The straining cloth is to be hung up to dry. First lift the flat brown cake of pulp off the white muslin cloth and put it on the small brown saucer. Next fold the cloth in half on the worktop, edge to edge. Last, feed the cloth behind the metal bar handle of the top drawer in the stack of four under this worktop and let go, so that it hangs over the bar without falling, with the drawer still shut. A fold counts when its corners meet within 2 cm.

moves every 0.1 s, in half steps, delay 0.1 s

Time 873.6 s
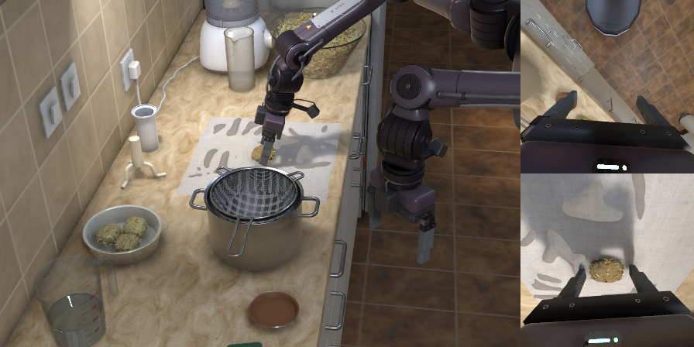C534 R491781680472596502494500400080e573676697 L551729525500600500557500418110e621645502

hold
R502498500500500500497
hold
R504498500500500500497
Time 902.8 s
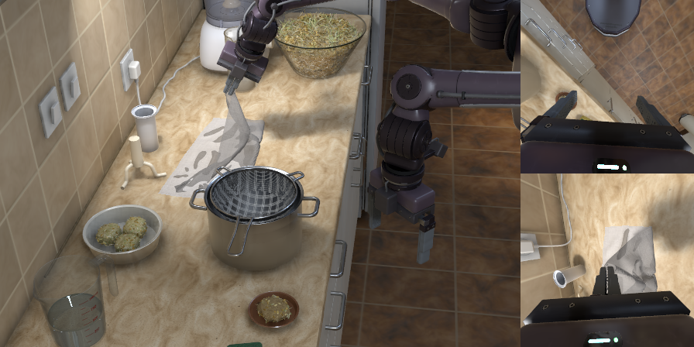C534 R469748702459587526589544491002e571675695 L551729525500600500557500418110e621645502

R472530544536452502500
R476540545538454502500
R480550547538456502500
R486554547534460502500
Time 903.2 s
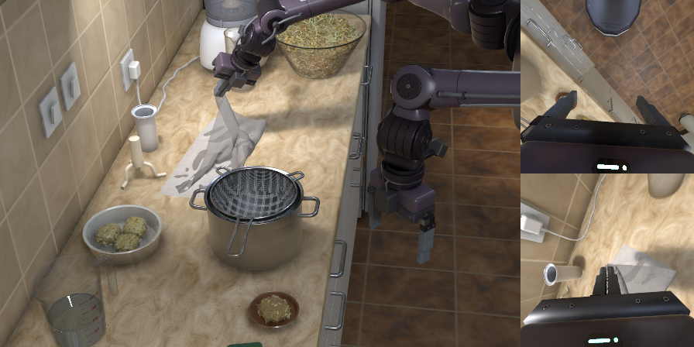C534 R462756712448579532584541536002e570675695 L551729525500600500557500418110e621645502

R494552540528470501500
R499544528518480501500
R503524514510490501500
hold
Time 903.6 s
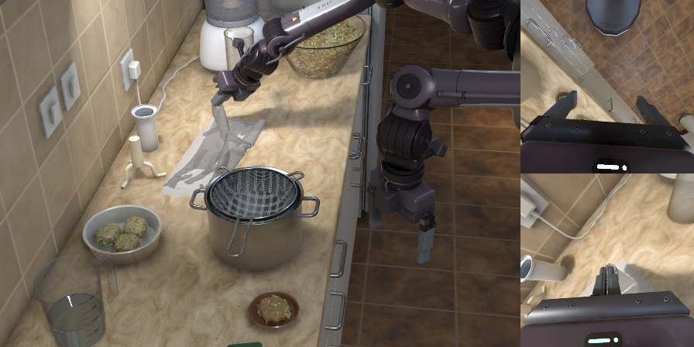C534 R460767720441573535574532559002e568678693 L551729525500600500557500418110e621645502

hold
hold
hold
hold
R500518508
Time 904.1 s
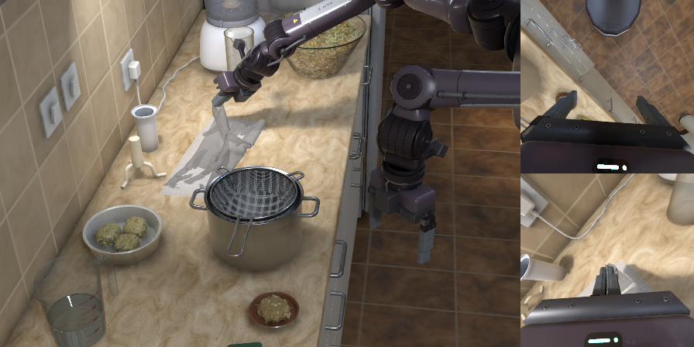C534 R460767720440572535574532559002e567678693 L551729525500600500557500418110e621645502

R497538516
R495544516
R493540516
R495532514
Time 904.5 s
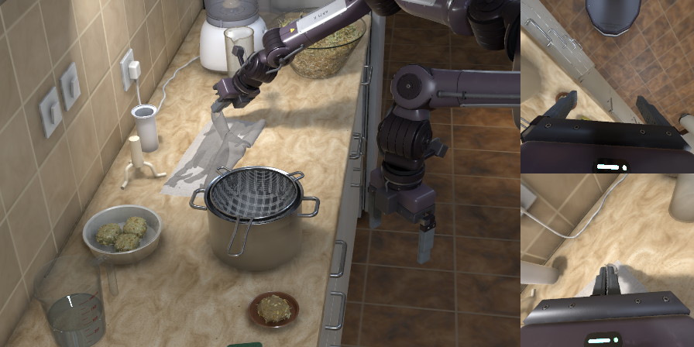C534 R459774723441572535574532559002e563682689 L551729525500600500557500418110e621645502

R499524512
R502512506
hold
hold
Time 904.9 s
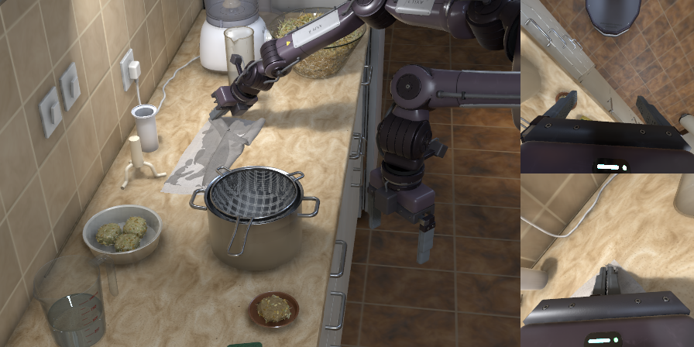C534 R457781726441572535574532559002e560687685 L551729525500600500557500418110e621645502

R504496500
R504496500500500500512
hold
hold
hold
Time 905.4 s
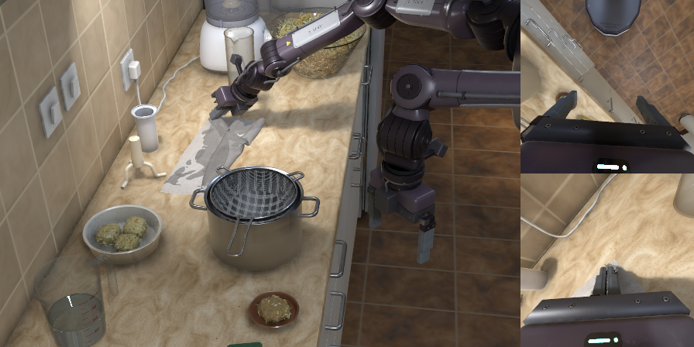C534 R457781726441572535574532559003e560687685 L551729525500600500557500418110e621645502

hold
hold
R506494498500500500503
R510486495
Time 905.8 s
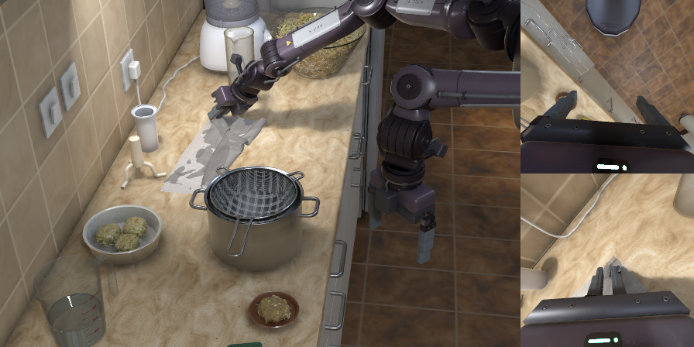C534 R457780726440572535574532559013e560686685 L551729525500600500557500418110e621645502

R514470493500500500504
R519452487
R523442483500500500503
R519446479
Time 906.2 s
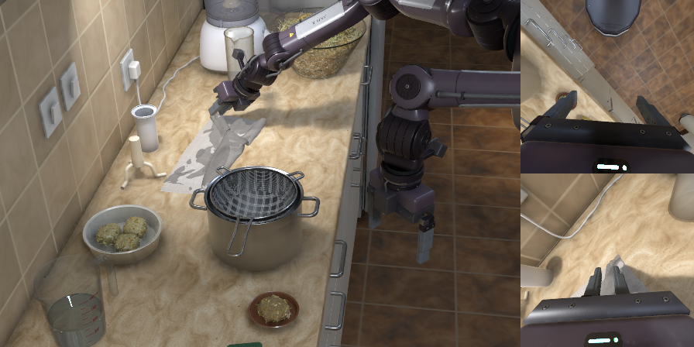C534 R459775724441572535574532559020e564681690 L551729525500600500557500418110e621645502

R509460482
R503480490
hold
hold
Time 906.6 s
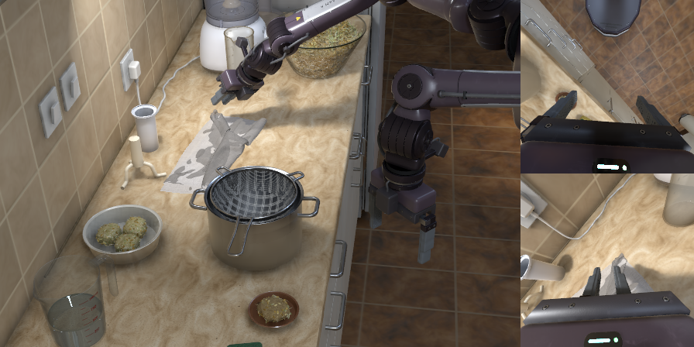C534 R462766721441572535574532559023e569677694 L551729525500600500557500418110e621645502

hold
R499494490490510505504
R495490478480522507511
R490486466470532510500
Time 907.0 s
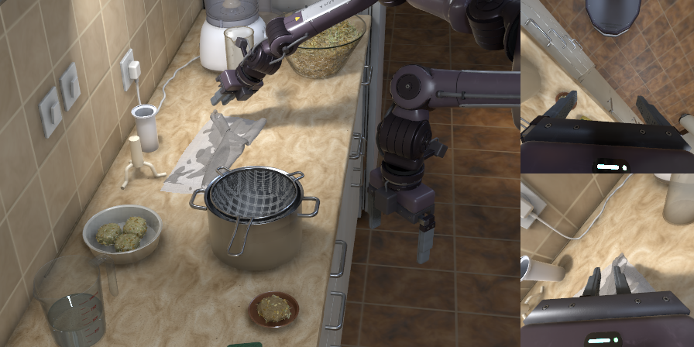C534 R461766720441573535576534556023e569677694 L551729525500600500557500418110e621645502

R488484461465542512518
R486484459461546514500
R486484457461546514507
R486488457461546514500
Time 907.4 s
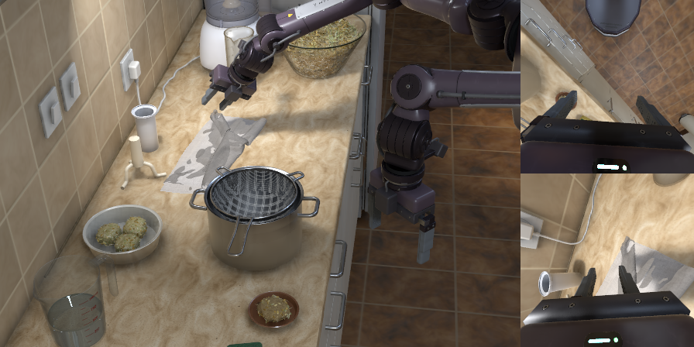C534 R458764712444577532583552521041e566678692 L551729525500600500557500418110e621645502

R484492455461546514508
R484498453459546514500
R484502453459546514508
R484504453461546512500
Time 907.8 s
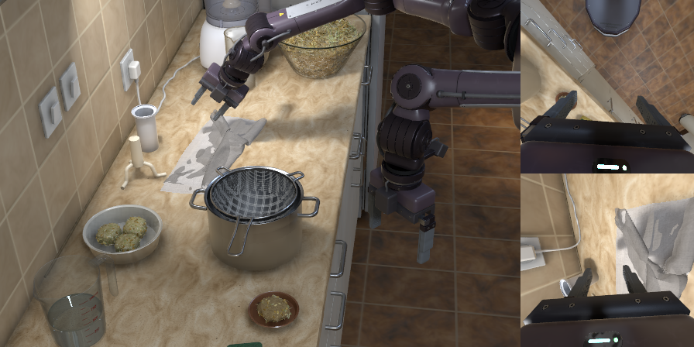C534 R453762702447580527576560474057e562680688 L551729525500600500557500418110e621645502

R482506453461546514508
R482506453459546514500
R484504453459544514508
R484504453461546514500
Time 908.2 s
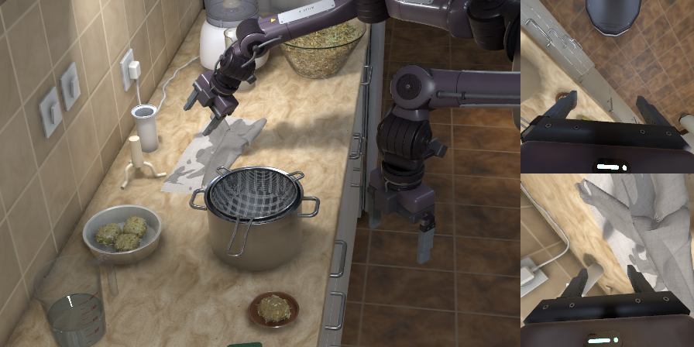C534 R449764692447582521553551433073e557683683 L551729525500600500557500418110e621645502

R482504453461546514507e480510471
R479508451459546514500
R477512451459546514500
R479530451461544514500
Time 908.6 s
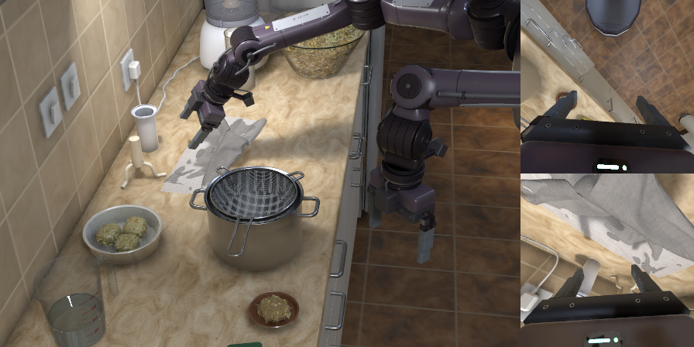C534 R443766681444582514520530407088e554685679 L551729525500600500557500418110e621645502

R477538451463542514500
R480534461470534510500
R487524473480522507500
R497510486490512505500
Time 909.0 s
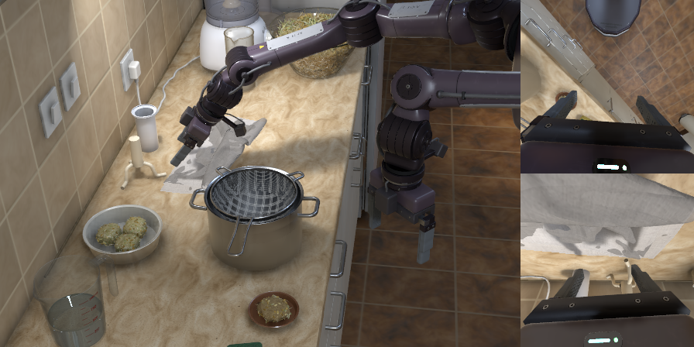C534 R438774671441580510488503401088e550692671 L551729525500600500557500418110e621645502

hold
hold
hold
R502512498
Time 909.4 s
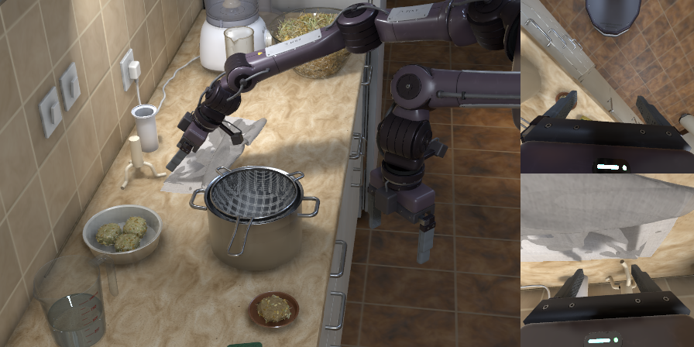C534 R437776670440579510482499402088e550693669 L551729525500600500557500418110e621645502

R498526498
R500528498
R504518500
R508508500
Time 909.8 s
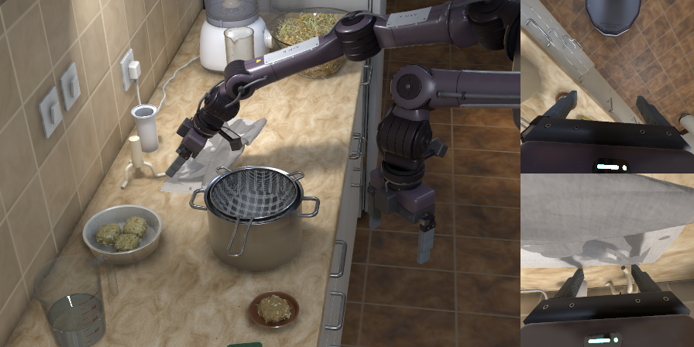C534 R436781669440580510483499402088e548696664 L551729525500600500557500418110e621645502

hold
hold
hold
hold
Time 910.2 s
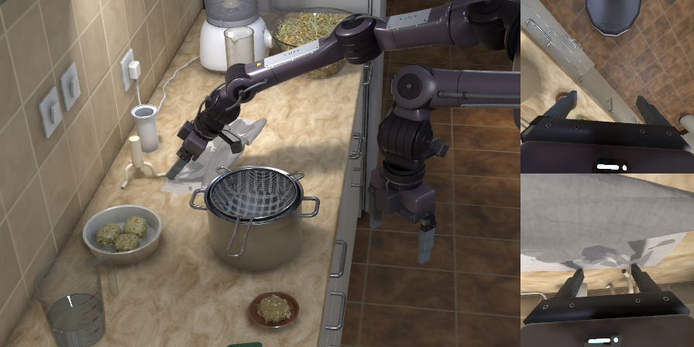C534 R436782670440579510482499402088e548697664 L551729525500600500557500418110e621645502

R506500498500500500505
R504500498
R504500494500500500509
R506500492
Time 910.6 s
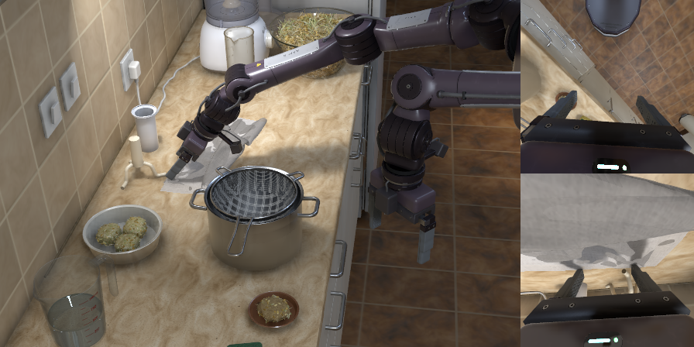C534 R436782669440579510482500402091e548697663 L551729525500600500557500418110e621645502

R506500494498500500505
R506500494
R506500494500498500505
R506500492
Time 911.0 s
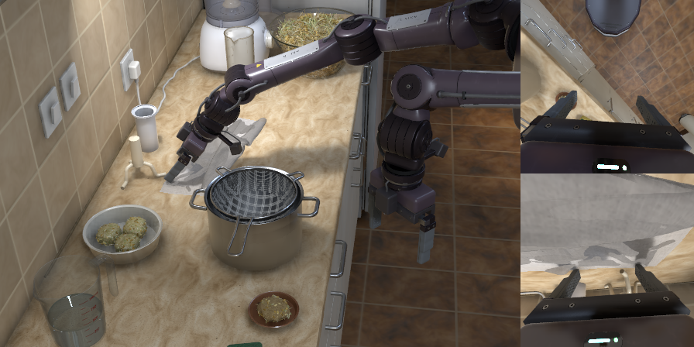C534 R435782668440579510482499402106e548697663 L551729525500600500557500418110e621645502

R506500492
R506500494498500498500
hold
hold
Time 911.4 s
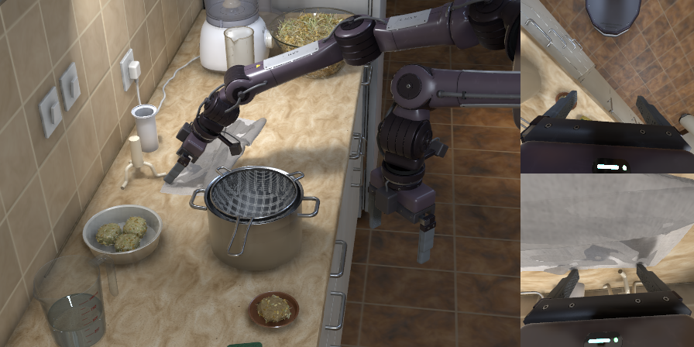C534 R435782668440579510483499402107e548697663 L551729525500600500557500418110e621645502

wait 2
R506496496
R506490496
R506484498
R508480500
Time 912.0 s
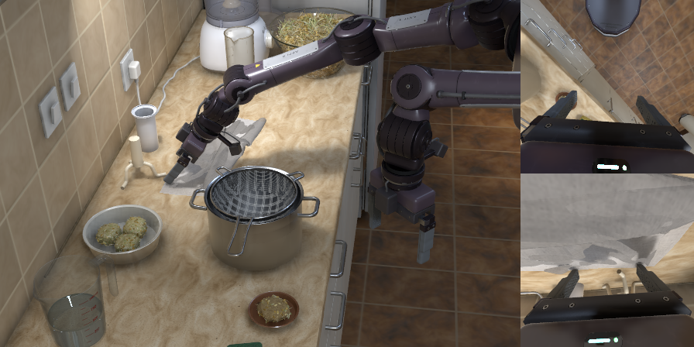C534 R435781667440580510483499401107e548697663 L551729525500600500557500418110e621645502

hold
R508492500
hold
hold
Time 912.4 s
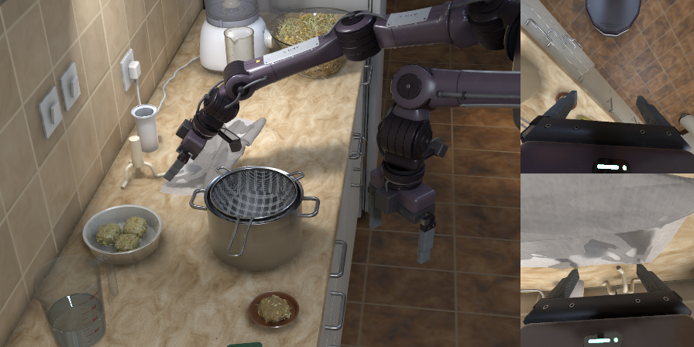C534 R436779667440580510483499401107e548696665 L551729525500600500557500418110e621645502

hold
hold
hold
R508496498
